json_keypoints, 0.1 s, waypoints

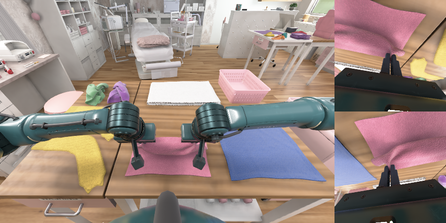R 415 -97 893, 45 -1 -89, 0 100 -1, 5. L 411 89 895, 44 -1 -90, -1 100 -2, 5. Base. Head 0 40. Camera 114 0 1279, 77 0 -64, 0 -100 0
{"right": {"points": [361.0, -95.9, 1000.8, 414.5, -109.5, 893.6, 414.6, -84.9, 893.3]}, "left": {"points": [359.0, 91.1, 1003.0, 411.1, 101.8, 894.8, 411.3, 77.2, 895.2]}, "base": [0.0, 0.0, 0.000], "head": [0.002, 0.699]}

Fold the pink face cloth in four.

{"right": {"points": [318.9, -94.9, 982.1, 380.4, -106.3, 879.2, 380.5, -86.3, 879.0]}, "left": {"points": [321.6, 92.7, 987.1, 376.6, 101.0, 880.3, 376.8, 81.0, 880.7]}, "base": [0.1, -0.1, 0.000], "head": [-0.006, 0.698]}
